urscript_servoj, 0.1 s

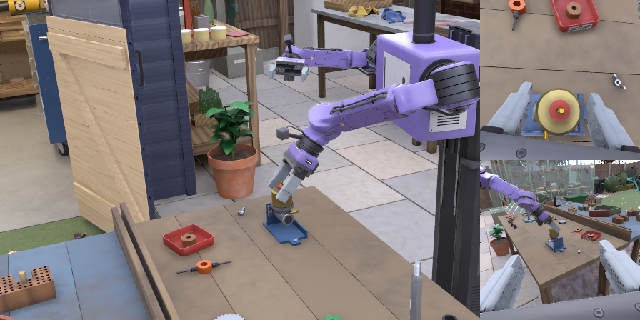R joints 131 116 52 128 -8 -65 117, 397 -252 1060, 33 94 -7, 94 -33 11, 94. L joints 131 62 37 123 42 60 60, 546 277 899, 61 4 -79, 6 -100 0, 68. Torso joints 689. Camera 822 1690 1543, -12 -93 -36, -99 15 -6
servoj([2.2920, 2.0217, 0.9034, 2.2372, -0.1388, -1.1279, 2.0375]) # right
rq_move(0) # right
servoj([2.2920, 1.0771, 0.6459, 2.1502, 0.7301, 1.0423, 1.0484]) # left
rq_move(72) # left
set_torso([0.689])

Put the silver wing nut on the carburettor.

servoj([2.2923, 2.0206, 0.9025, 2.2363, -0.1387, -1.1274, 2.0369]) # right
servoj([2.3863, 1.0762, 0.6691, 2.1476, 0.8555, 1.1110, 0.9402]) # left
